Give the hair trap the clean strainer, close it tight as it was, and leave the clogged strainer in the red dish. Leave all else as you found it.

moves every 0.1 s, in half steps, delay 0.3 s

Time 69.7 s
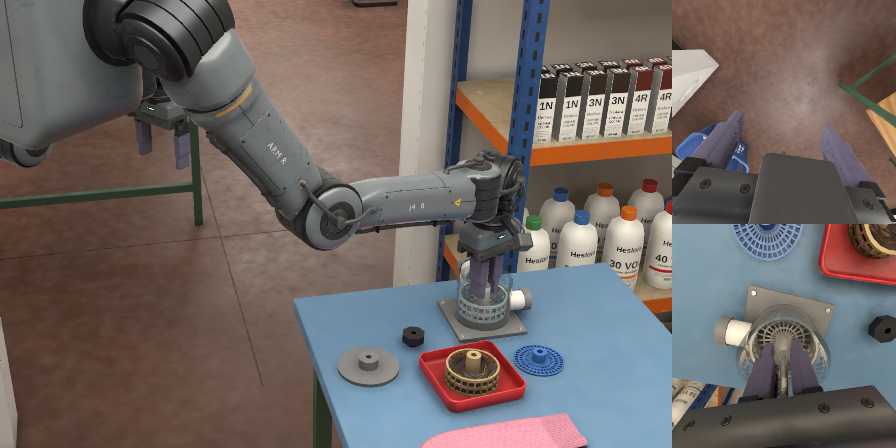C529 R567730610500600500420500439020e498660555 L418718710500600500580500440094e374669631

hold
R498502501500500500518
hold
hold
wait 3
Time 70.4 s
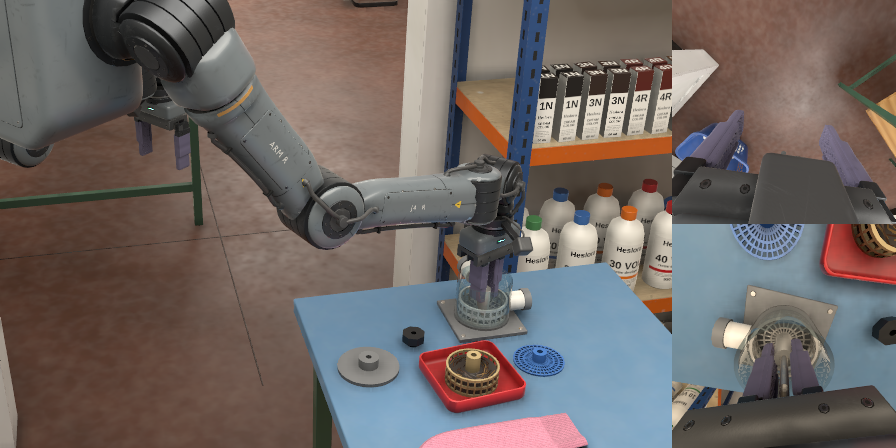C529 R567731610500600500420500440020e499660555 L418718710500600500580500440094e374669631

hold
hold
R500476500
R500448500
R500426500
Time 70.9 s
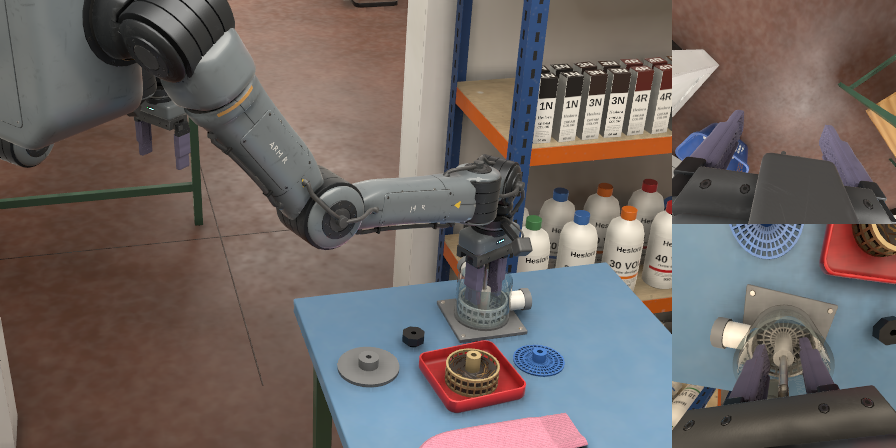C529 R567731611500600500420500439038e499660555 L418718710500600500580500440094e374669631

R503416498
R510426487
R521444471
R536466448
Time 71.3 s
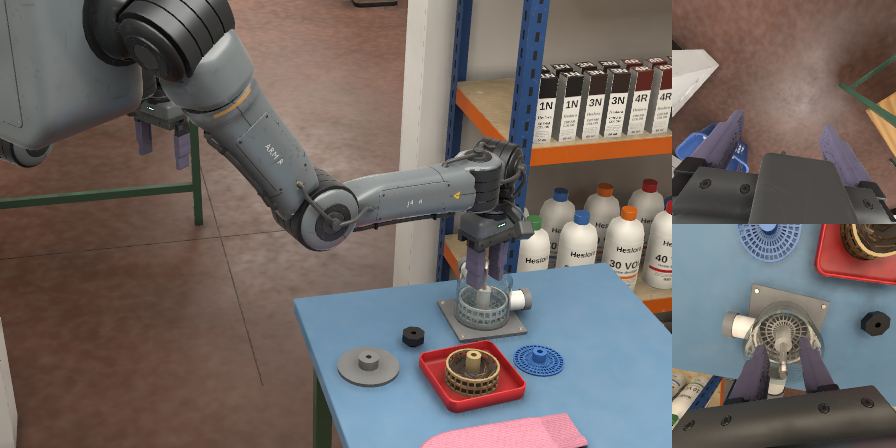C529 R567721611500600500420500439038e496661556 L418718710500600500580500440094e374669631

R547484429
R552502420
R553520421
R548542431
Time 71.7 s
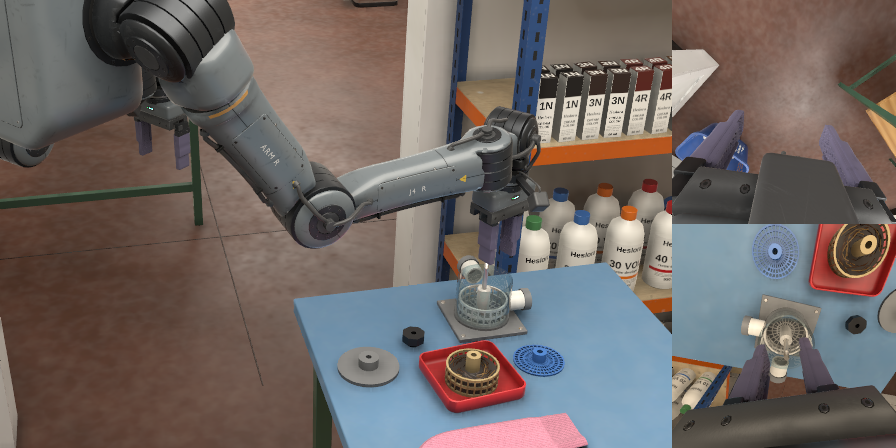C529 R571708604500600500420500439038e497660557 L418718710500600500580500440094e374669631

R539560442
R527574459
R516580475e517494477
R509568488
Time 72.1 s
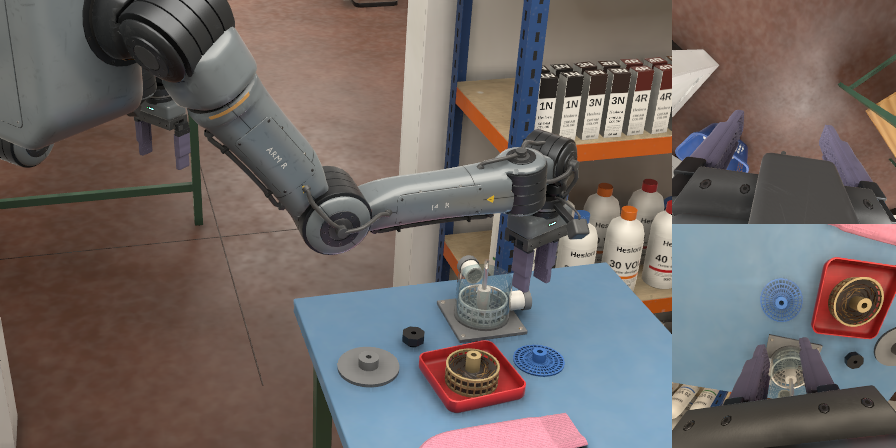C529 R584714586500600500420500439038e504658548 L419718710500600500580500440094e374669631

R503548498
R501524502
hold
hold
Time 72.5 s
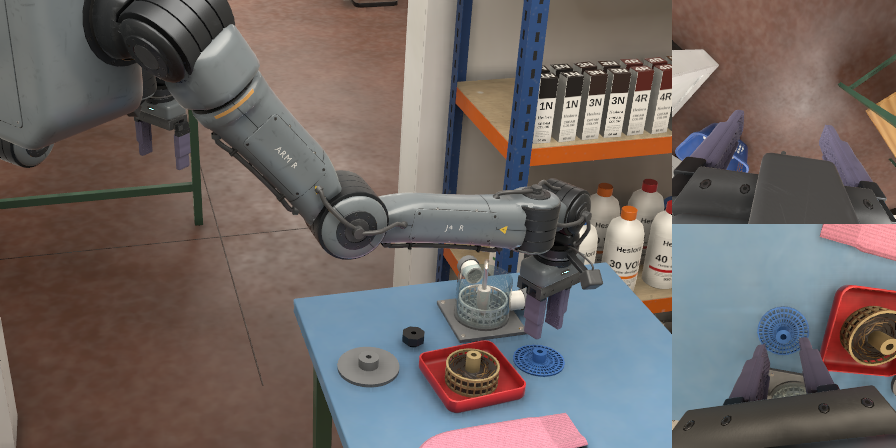C529 R587730581500600500420499439038e508657545 L418718710500600500580500440094e374669631

R500500500
R500504500
R500522503
R500542503
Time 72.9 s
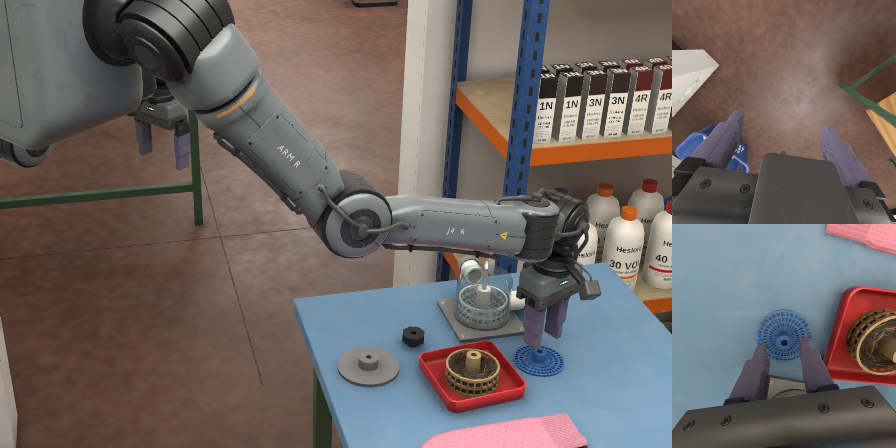C529 R587732581500600500420500439038e508657545 L418718710500600500580500440094e374669631

R498542501
R499532498
R502518499
hold
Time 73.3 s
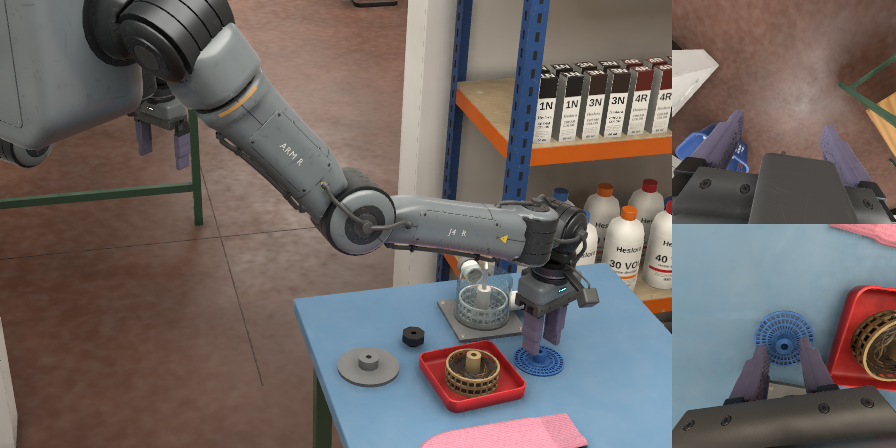C529 R587738582500600500420500439038e510655545 L418718710500600500580500440094e374669631

R500500500
R497500500500500500476
hold
hold
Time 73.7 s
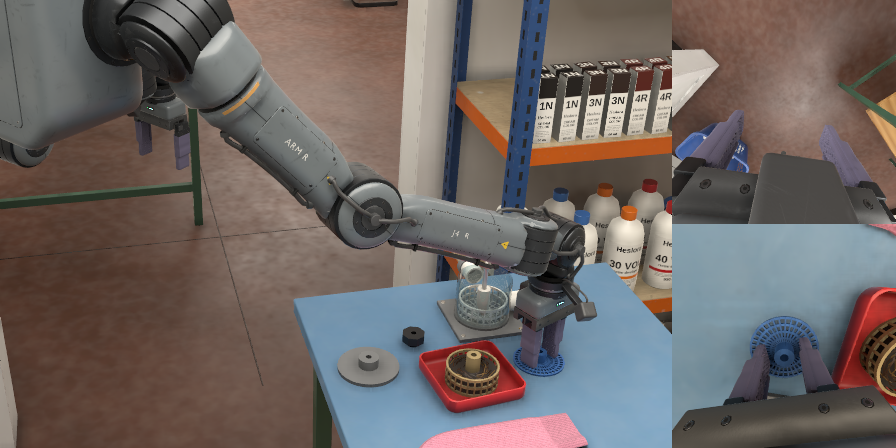C529 R587741581500600500420500439038e511654546 L418718710500600500580500440094e374669631

hold
hold
hold
hold
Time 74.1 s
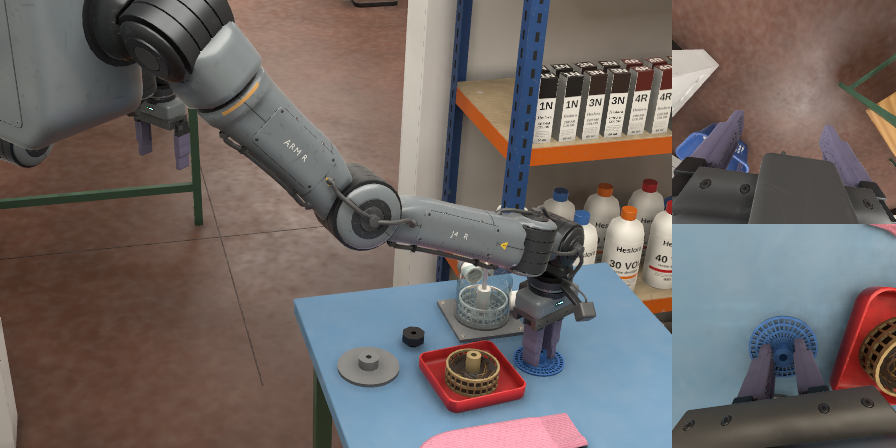C529 R587741581500600500420500439020e511654545 L418718710500600500580500440094e374669631

R500500500500500500490
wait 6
R501476502
R501450502
R500426500
